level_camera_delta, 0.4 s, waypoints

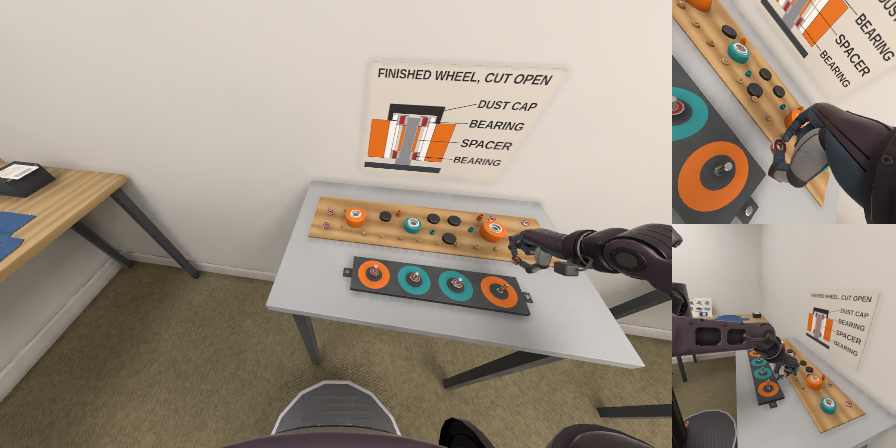R 406 432 272, 1 100 1, -11 -1 99, 9, tips 15 24 91, 15 53 92, 6 37 54, -8 36 48, -18 35 43. Base. Camera 1361, 0 75 66, 100 0 0

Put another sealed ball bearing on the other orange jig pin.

R469508453499493501491t500504498i501494497m500500500r500500500l500500500 B500500500
